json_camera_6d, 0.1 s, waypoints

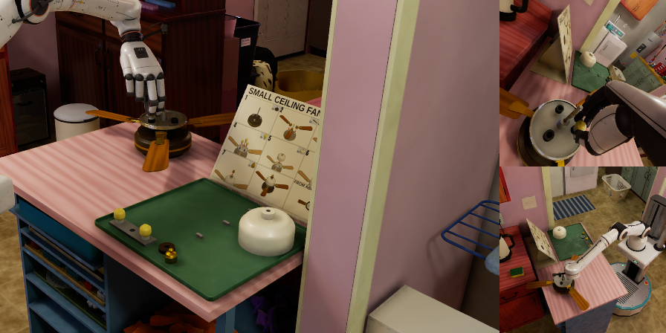R -290 -169 1809, -3 91 42, 46 39 -80, 13, tips 20 51 175, 34 85 178, 8 85 176, -14 61 79, -31 60 72. Base. Camera 765, 6 -90 -42
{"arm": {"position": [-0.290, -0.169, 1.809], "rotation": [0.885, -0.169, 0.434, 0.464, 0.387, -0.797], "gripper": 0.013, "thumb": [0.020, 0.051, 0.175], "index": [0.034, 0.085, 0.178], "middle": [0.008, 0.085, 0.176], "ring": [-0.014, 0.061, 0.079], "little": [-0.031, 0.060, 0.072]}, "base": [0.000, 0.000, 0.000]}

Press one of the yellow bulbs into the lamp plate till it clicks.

{"arm": {"position": [-0.289, -0.174, 1.806], "rotation": [0.884, -0.153, 0.442, 0.465, 0.380, -0.800], "gripper": 0.001, "thumb": [0.026, 0.088, 0.159], "index": [0.030, 0.066, 0.171], "middle": [0.008, 0.069, 0.169], "ring": [-0.014, 0.062, 0.079], "little": [-0.030, 0.059, 0.073]}, "base": [0.001, 0.000, 0.000]}
